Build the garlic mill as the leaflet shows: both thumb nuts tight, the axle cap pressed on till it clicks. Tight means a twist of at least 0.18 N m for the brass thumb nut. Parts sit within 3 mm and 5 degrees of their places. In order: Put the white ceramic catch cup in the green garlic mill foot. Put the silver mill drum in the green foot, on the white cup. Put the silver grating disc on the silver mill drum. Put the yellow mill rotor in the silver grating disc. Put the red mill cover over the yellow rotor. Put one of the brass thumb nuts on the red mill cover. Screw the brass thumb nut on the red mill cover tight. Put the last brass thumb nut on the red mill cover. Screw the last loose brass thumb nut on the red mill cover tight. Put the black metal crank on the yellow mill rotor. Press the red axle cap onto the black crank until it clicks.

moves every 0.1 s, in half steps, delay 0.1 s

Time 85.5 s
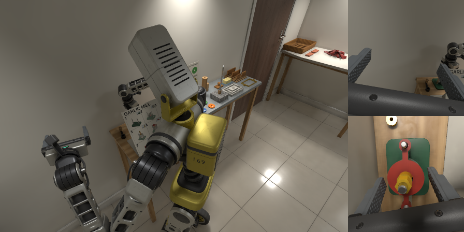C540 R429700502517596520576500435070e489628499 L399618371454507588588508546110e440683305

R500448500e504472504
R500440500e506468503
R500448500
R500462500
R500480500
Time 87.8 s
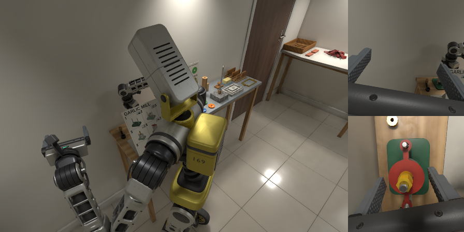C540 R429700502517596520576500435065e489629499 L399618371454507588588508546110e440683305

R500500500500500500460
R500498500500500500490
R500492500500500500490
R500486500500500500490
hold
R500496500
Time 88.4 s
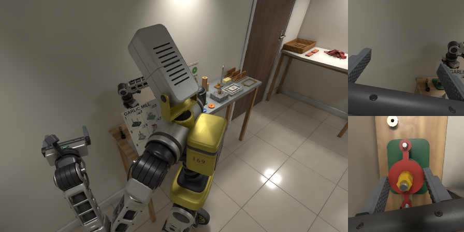C540 R429698502517596520576500435056e489628499 L399618371454507588588508546110e440683305

hold
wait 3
R499504499497500503500
R499510499497500506500
R500514500
R500516500
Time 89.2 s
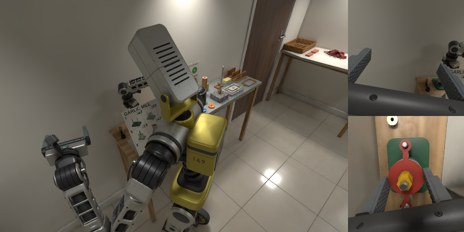C540 R429698502515597519576501435056e490628500 L399618371454507588588508546110e440682305

R500518500
hold
hold
R500510500e497496500
R500504500
R500496500
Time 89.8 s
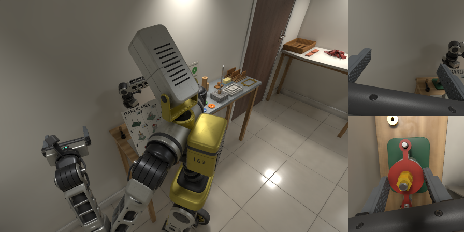C540 R429698502515597519576501435056e490628500 L399618371454507588588508546110e440683305

R500490500
R500490500
hold
hold
R500506500499500504500
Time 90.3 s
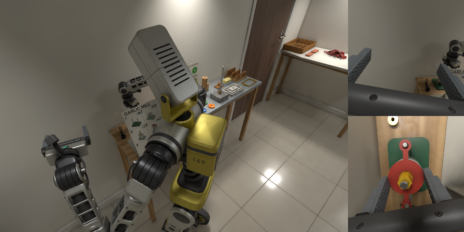C540 R429697502515597519576501435056e490627500 L399618371454507588588508546110e440683305

R500512500497500506500
R500516500
R500516500
R500516500499498501500
hold
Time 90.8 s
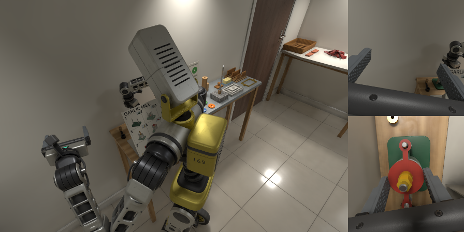C540 R429698502512598518576503435056e492628500 L399618371454507588588508546110e440683305

R500510500500500500500
hold
hold
R500504500500500500514
hold
hold
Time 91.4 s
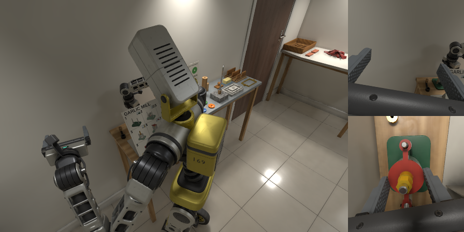C540 R429700502512598518576502435070e492628500 L399618371454507588588508546110e440683305

hold
R500498500
R500484500
R500468500
R500450500
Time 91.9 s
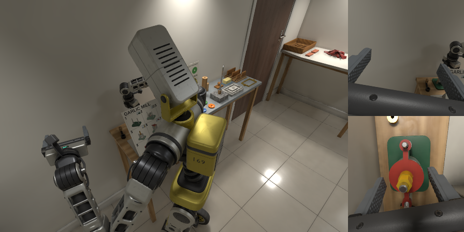C540 R429698502512598518576502435070e492628500 L399618371454507588588508546110e440683305

R500442500
R500448500
R500462500
R500480500
hold
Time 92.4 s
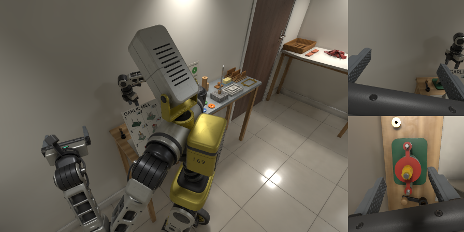C540 R429685502512598518576502435070e493623501 L399618371454507588588508546110e440683305

hold
hold
Re499486499
Re497472497
Re494464494
Re496462493
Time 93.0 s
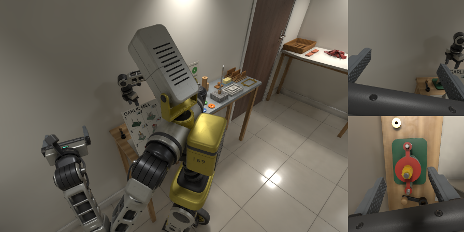C540 R429685502512598518576502435070e493620501 L399618371454507588588508546110e440682305

Re495464491
Re493464490
Re492464489
Re493472490
hold
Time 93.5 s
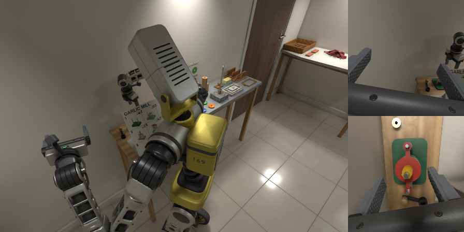C540 R429685502512598518576502435070e490608498 L399618371454507588588508546110e440683305

hold
hold
R511502506497512503497
R520506512496526504490e525520517
R525508515494534506496e529520519
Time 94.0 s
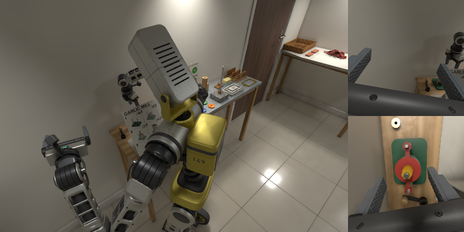C540 R430685502512598517574502433067e491608498 L399618371454507588588508546110e440683305

R527510516494536506500
R527508519494536506496
R527508519494536506493
R525508520496536507500
R524510522497534506496
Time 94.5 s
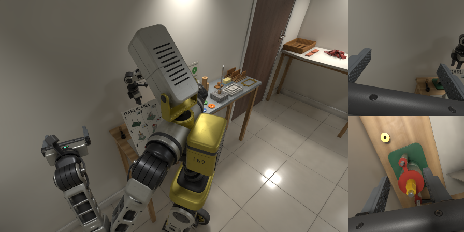C540 R437687507511599508547502412056e500612503 L399618371454507588588508546110e440683305

R524510522497534506500
R522510523498536507496
R522512523498536507500
R521516524497536506496
R516518526500536506500
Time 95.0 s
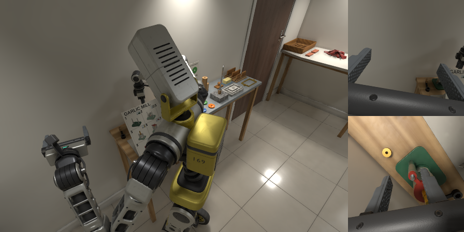C540 R444691514506600502512501401044e510615506 L399618371454507588588508546110e440683305

R514520526500536506500
R512522524500536506500
R511526523500536506500
R508530523500536506500
R504532521501536504500
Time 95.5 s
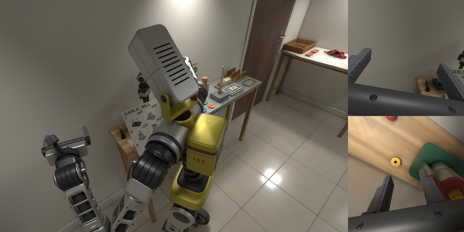C540 R447696520501600500480501402044e514618507 L399618371454507588588508546110e440683305

R500534517501536504500
R498536516503536506500
R500538514503536506500
R498538513501536504500
R496538513501536504500
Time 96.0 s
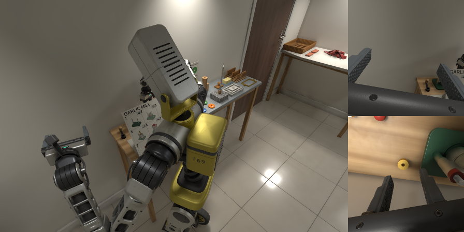C540 R448707525497600502445500417044e513623507 L399618371454507588588508546110e440683305

R494540511503536503500
R496538510503532503500
R496532507503528503500
R499518504501516501500
hold
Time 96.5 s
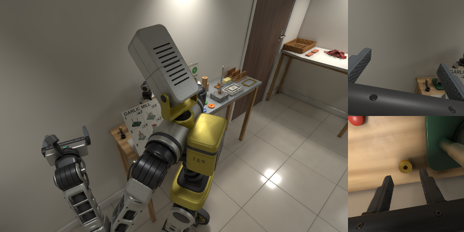C540 R446717528495600505423500437044e509627506 L399618371454507588588508546110e440683305

R500500500500500500500
hold
R500504500
R500520497
R500538497e480514497
R500546500e480514494
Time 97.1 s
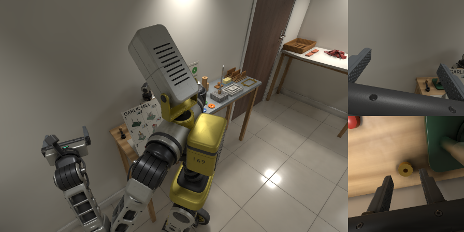C540 R446721527495600505422500437044e507629506 L399618371454507588588508546110e440683305

R500542500
R500526500
hold
hold
R500498500500500500460
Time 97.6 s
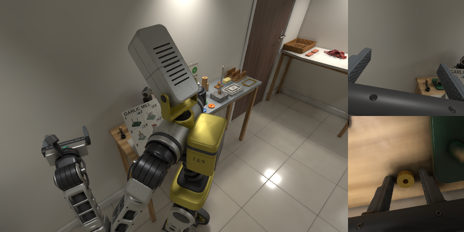C540 R446727527495600506422500437044e505631505 L399618371454507588588508546110e440683305

R500500500500500500460
R500500500500500500461
hold
R500498500
R500488500
R500478500
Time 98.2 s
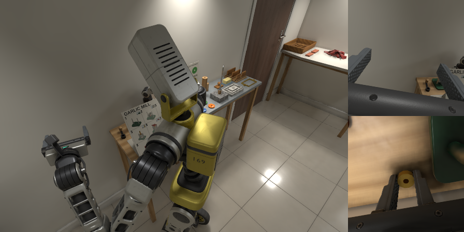C540 R446726527495600506422500437026e505631505 L399618371454507588588508546110e440683305

R500474500
R500478500
R500486500
hold
hold
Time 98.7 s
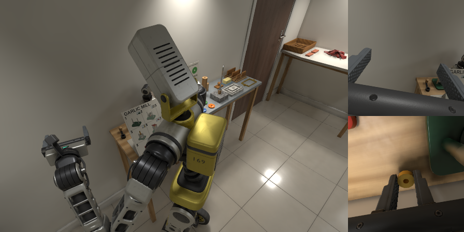C540 R446722527495600506422500437026e507629506 L399618371454507588588508546110e440683305

R500500500
R501496499
R503482492499496499500
R507464485497490497500
R508438476497484497500
R505420470497480497500
R494410470499478499500e521460502
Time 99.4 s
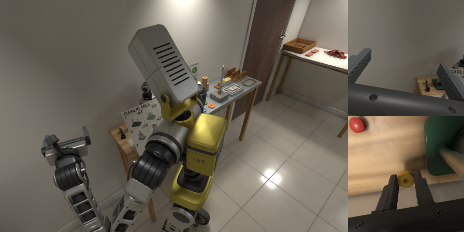C540 R448711523496600504428500430026e513623507 L399618371454507588588508546110e440683305

R481410471499476499500
R467424465500476500500
R458446457501478501500
R467474457503482503500
R482498461500488503500
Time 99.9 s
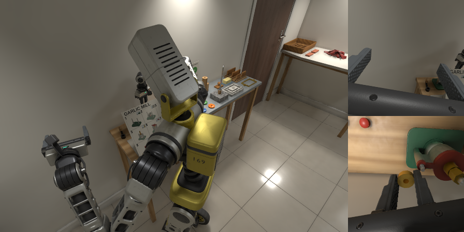C540 R441692515495600503443500417026e512617507 L399618371454507588588508546110e440683305

R492504477
R499502493
hold
hold
R499510501503500500500
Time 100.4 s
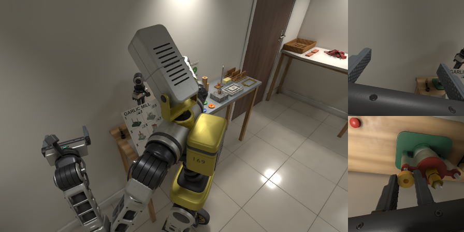C540 R439692509494600503448499415026e511617506 L399618371454507588588508546110e440683305

R499518501
R499524501
R499522501
R500514500
hold
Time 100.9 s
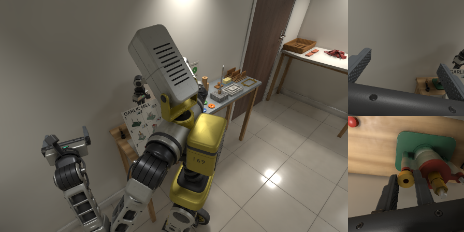C540 R439697510494600504448500415026e510618506 L399618371454507588588508546110e440683305

hold
R500502500500500500515
R500502500500500500510
hold
hold
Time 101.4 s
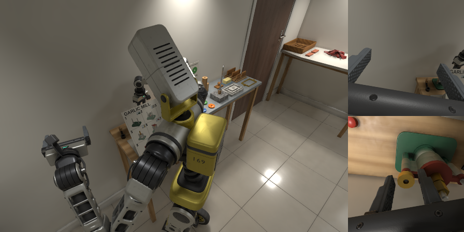C540 R439698510494600504448500415036e510618506 L399618371454507588588508546110e440683305

R500500500500498500500
R500498500499494496500
R500498500496488493500
R500498500494486494500
R500500500494488494500e486496497
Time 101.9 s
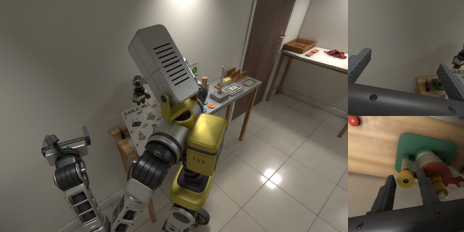C540 R439697510498600501455500411036e508619506 L399618371454507588588508546110e440683305

R500500500497492494500
hold
hold
hold
hold
R501500501500462500503
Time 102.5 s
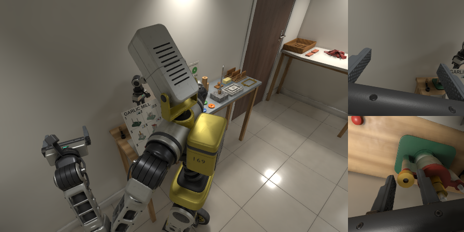C540 R439697510500600500458500409036e506618505 L399618371454507588588508546110e441683305

R500500500500422500500
R500500500500408500495
R500500500500406500500e500500500
R500500500500406500500
R497500500500406500500
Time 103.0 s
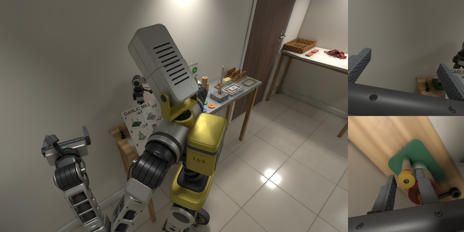C540 R439697510500600500529500404034e507619506 L399618371454507588588508546110e441682305

R499500501500406500500e499498499
R500500500500408500500
R499498499501408501500
R501500499500406500500
R501500501500406500500
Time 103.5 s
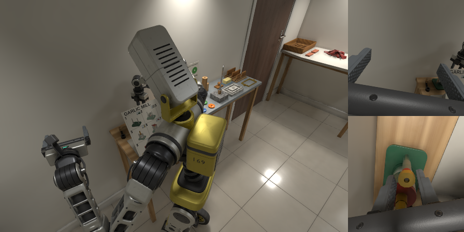C540 R439697510500600500596500471034e507620506 L399618371454507588588508546110e439683305

R501500501500414500500e500496500
R500500500500446500500
hold
hold
R500500500500500500478
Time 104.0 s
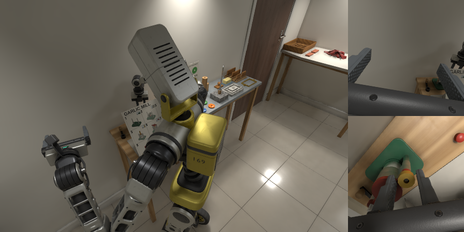C540 R439697510500600500599500512034e507620506 L399618371454507588588508546110e440683305

hold
hold
hold
R500500500500508500500
R500500500500546500500
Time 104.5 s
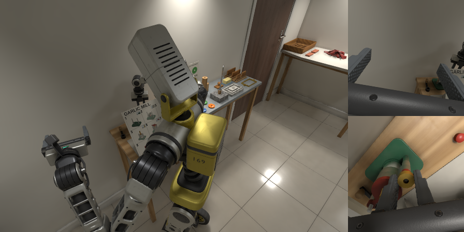C540 R439697510500600500599500512026e507620506 L399618371454507588588508546110e440683305

R499500499500588500500
R499500499500606500500
R499500499500608500500e499492499
R499500499500608500500
R499500499500608500500
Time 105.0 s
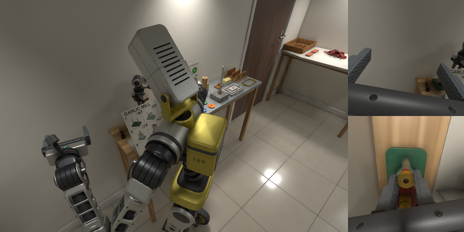C540 R439697510500600500567500426026e507619506 L399618371454507588588508546110e440683305

R497500500500610500500e496496499
R497500500500610500500
R497500500500610500500
R497500500500610500500e499494499
R499500501501608501500
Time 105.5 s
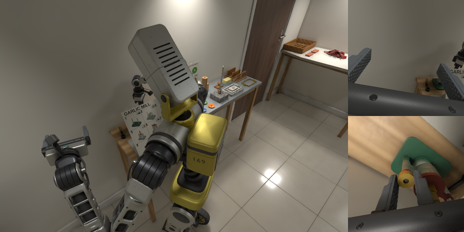C540 R439697510500600500480500402026e507619506 L399618371454507588588508546110e440683305

R499500501501608501500
R499500501500610500500e496496499
R499500501500610500500
R499500501501610501500e499492499
R499500501501610501500
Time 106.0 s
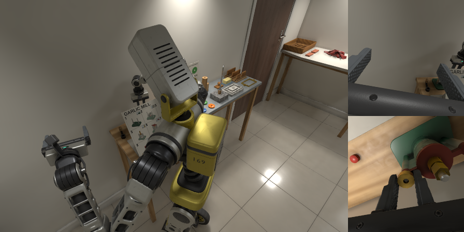C540 R439697509500600500406500467026e506618505 L399618371454507588588508546110e440683305

R499502501501608501500
R499500501501608501500
R499500501500610500500
R499500501501610501500
R500502503501610501500
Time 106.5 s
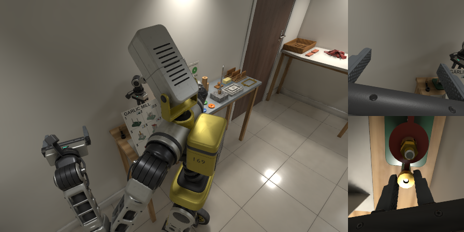C540 R439697510500600500424500565026e506617505 L399618371454507588588508546110e440683305

R500502503500602500500
R501500501501562501500
R500500500501522501500
hold
hold
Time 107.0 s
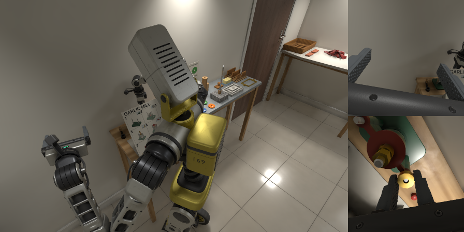C540 R439697510500600500473500596026e506617505 L399618371454507588588508546110e440683305

R500500500500500500514
R500500500500500500508
hold
hold
R500500500500492500500
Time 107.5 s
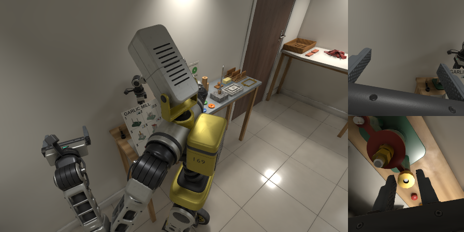C540 R439697510500600500473500596034e506618505 L399618371454507588588508546110e440683305

R500500500500454500500
R501500501500412500500e500498500
R501500501500394500500
R500500500500392500500
R500502500500392500500
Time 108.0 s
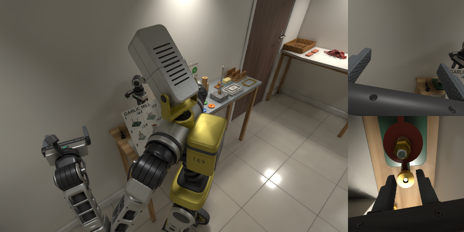C540 R439697510500600500414500552034e507618506 L399618371454507588588508546110e440683305

R500500500500390500500e500500500
R500500500500390500500
R499498499500390500500
R500500500501392499500
R499500501500392500500e500502500
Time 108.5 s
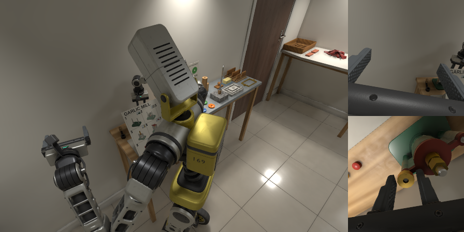C540 R439697510500600500408500462034e507619506 L399618371454507588588508546110e440683305

R500502500500390500500
R500500500500390500500
R501500499501392499500e500500500
R500498500500392500500
R500500500500390500500
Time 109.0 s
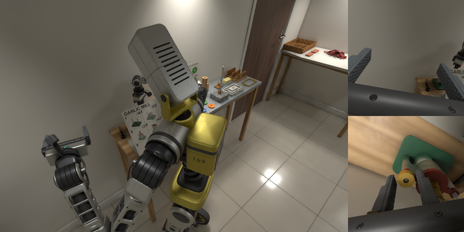C540 R438697510500600500496500400034e507620506 L399618371454507588588508546110e441682305

R501500501500390500500e500502500
R500500500500392500500
R499498499500392500500
R500500500501390499500e500500500
R501500501500390500500
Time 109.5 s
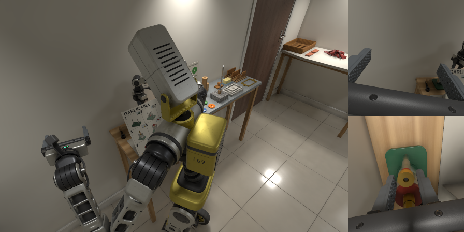C540 R439697510500600500584500446034e508621506 L399618371454507588588508546110e440682305

R500500500500392500500
R500500500500400500500e500502500
R500500500500436500500
hold
hold
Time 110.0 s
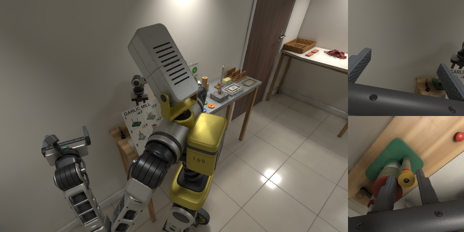C540 R439697510500600500599500512034e508621506 L399618371454507588588508546110e441682305

R500502500500500500478
hold
hold
hold
R500500500500508500500
R500500500500546500500
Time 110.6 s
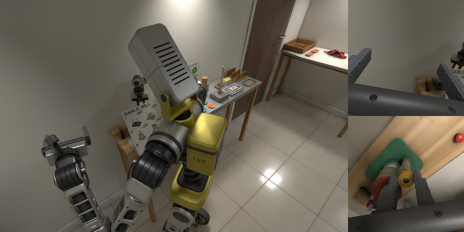C540 R439697510500600500599500512026e508621506 L399618371454507588588508546110e441682305

R500500500500588500500e499492499
R500500500500606500500
R499500499500608500500
R499500499501608501500
R497500500500610500500e499494499
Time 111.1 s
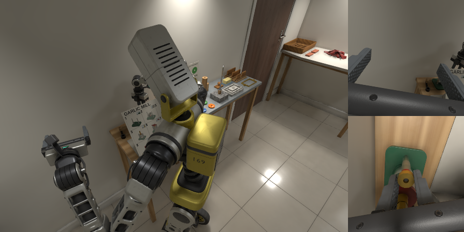C540 R439697510500600500574500433026e508621506 L399618371454507588588508546110e440683305

R497500500500610500500
R499500501501608501500
R499500501500608503500e500494500
R499500501500610500500
R499500501500610500500
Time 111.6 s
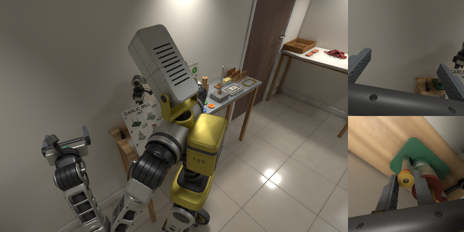C540 R439697510500600500480500402026e507620506 L399618371454507588588508546110e440683305

R499500501501610501500
R499500501501608501500e500496500
R499500501501608501500
R499500501501610501500e499490499
R499500501500610500500
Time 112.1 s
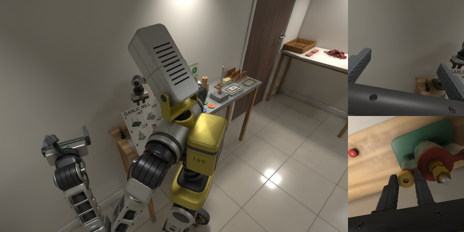C540 R439697510500600500406500467026e507619506 L399618371454507588588508546110e441683305

R499500501500610500500
R499500501501610501500
R499500501501608501500e499492499
R499500501501608501500
R499500501501610501500
